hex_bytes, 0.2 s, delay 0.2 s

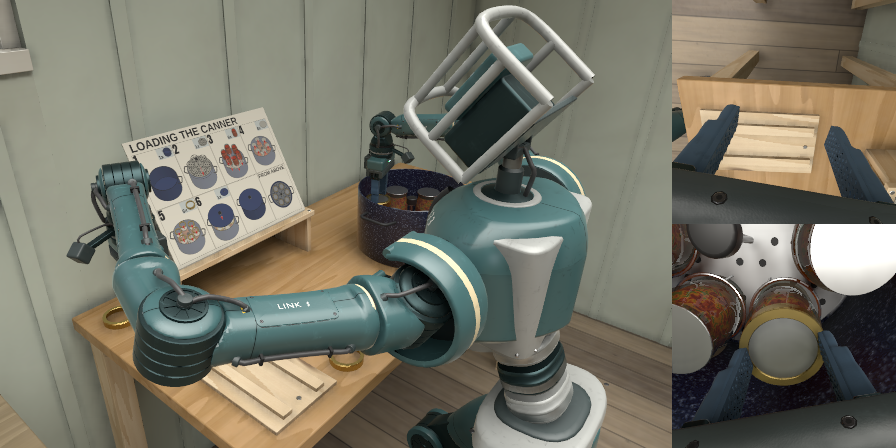R 130 612 1404, -1 100 1, -40 1 -92, 57. L -302 505 710, 0 100 0, -65 -1 76, 74. Base. Camera 765, 0 45 89, 100 -1 0

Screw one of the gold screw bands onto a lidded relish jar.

8007FF8067ED7F8CEB7A1800800800800800800538800800800
